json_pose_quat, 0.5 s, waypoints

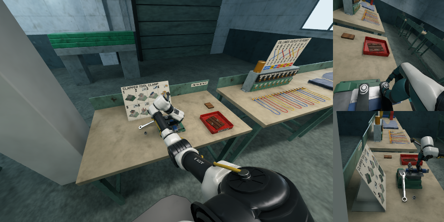R 507 -430 992, 18 -18 -97, -71 -71 0, 7, tips 16 32 124, 15 62 126, 7 45 63, -10 43 56, -22 42 51. Base. Camera 64 -50 1568, 65 -41 -65, -53 -85 0
{"arm": {"position": [0.507, -0.430, 0.992], "rotation": [0.048, 0.916, -0.381, 0.119], "gripper": 0.007, "thumb": [0.016, 0.032, 0.124], "index": [0.015, 0.062, 0.126], "middle": [0.007, 0.045, 0.063], "ring": [-0.010, 0.043, 0.056], "little": [-0.022, 0.042, 0.051]}, "base": [0.000, 0.000, 0.000]}

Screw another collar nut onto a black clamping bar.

{"arm": {"position": [0.507, -0.432, 0.993], "rotation": [-0.009, 0.990, 0.100, 0.102], "gripper": 0.015, "thumb": [0.016, 0.026, 0.124], "index": [0.016, 0.069, 0.126], "middle": [0.007, 0.043, 0.070], "ring": [-0.009, 0.040, 0.063], "little": [-0.021, 0.039, 0.056]}}
